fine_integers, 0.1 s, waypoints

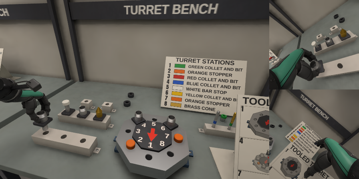R 459 -404 306, 42 0 -91, 91 -1 42, 96, tips 15 -12 123, 21 106 124, 4 106 125, -13 107 122, -28 104 102. L 595 343 126, 0 0 -100, -100 -1 0, 25, tips 15 -26 124, 24 -67 125, 6 -66 125, -10 -40 60, -21 -40 54. Base. Head -1 15. Camera 185 -2 441, 90 -2 -44, -2 -100 1
45870,-40404,30601,19861,19724,4370,9600,1496,-1205,12306,2110,10565,12424,396,10633,12532,-1253,10669,12162,-2814,10436,10223,59461,34299,12589,-22287,22141,-50,2541,1516,-2630,12420,2387,-6737,12512,598,-6605,12508,-971,-4000,5984,-2108,-3969,5394,0,0,0,-235,2621

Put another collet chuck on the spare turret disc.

45891,-40494,30537,19897,19725,4345,9600,1492,-1200,12307,2112,10562,12425,393,10631,12533,-1256,10666,12164,-2815,10434,10224,59346,32047,14557,-22164,22359,58,1080,1685,-4881,11654,2204,-5573,12193,576,-5346,12019,-982,-4010,5918,-2064,-3974,5301,-25,6,1,-235,2621
